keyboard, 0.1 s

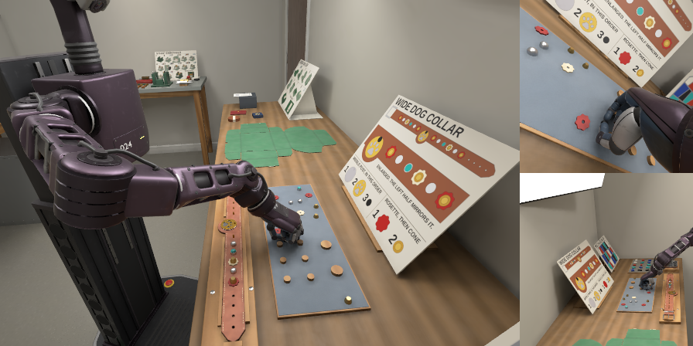R 46 451 488, 0 100 0, 100 0 -8, 0, tips 15 29 90, 15 48 91, 5 36 59, -8 34 53, -18 33 48. Camera 1339, -2 48 88, 100 4 0

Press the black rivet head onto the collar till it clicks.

> a1 r4 x1 ring 0 1 -1
